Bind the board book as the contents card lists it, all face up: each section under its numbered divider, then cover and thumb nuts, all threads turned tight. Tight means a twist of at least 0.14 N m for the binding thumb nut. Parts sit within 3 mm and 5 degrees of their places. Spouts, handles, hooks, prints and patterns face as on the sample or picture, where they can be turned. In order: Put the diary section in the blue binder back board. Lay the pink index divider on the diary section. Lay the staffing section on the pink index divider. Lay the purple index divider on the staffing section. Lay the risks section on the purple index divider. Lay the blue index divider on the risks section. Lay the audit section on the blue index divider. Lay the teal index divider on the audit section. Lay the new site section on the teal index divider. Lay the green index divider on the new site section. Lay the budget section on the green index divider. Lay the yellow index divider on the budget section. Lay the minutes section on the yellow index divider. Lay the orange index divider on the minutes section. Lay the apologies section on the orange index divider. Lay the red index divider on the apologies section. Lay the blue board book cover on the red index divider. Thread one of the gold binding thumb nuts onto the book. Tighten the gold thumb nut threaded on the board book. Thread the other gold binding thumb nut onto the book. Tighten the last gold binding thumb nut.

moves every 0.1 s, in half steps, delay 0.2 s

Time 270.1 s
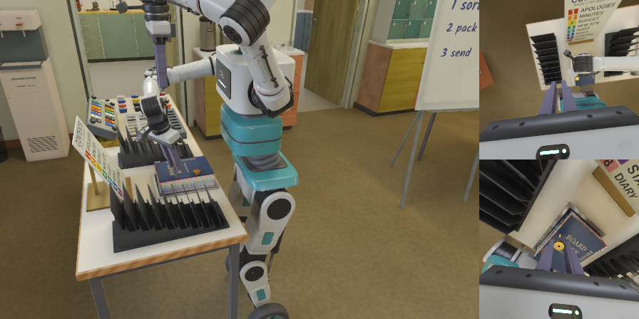C529 R443656517519596521424502565026e419591577 L444569485500600500466500594013e501518439

R496514498
R498508500
R500504500
hold
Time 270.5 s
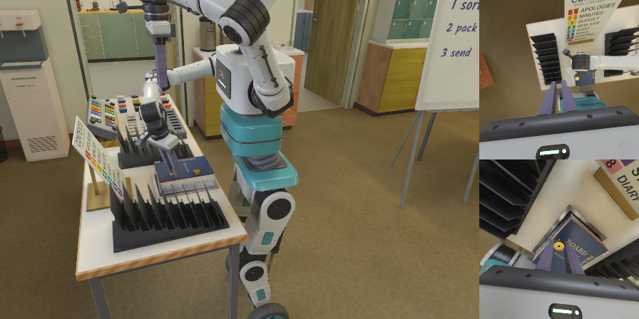C529 R442660516519596521424501565026e419592576 L444569485500600500466500594013e501518439

hold
R502500498
R502502498
hold
R500504500
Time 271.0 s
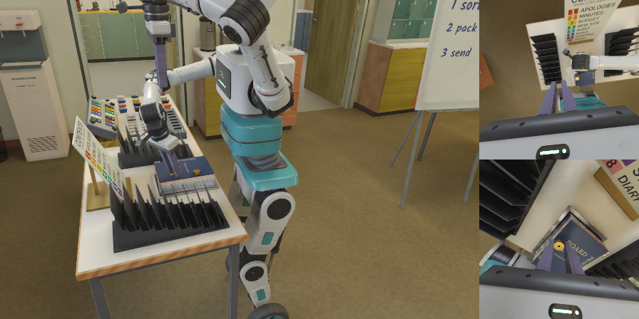C529 R442661516519596521424501565026e419593576 L444569485500600500466500594013e501518439

R500506500
R500508500
hold
hold
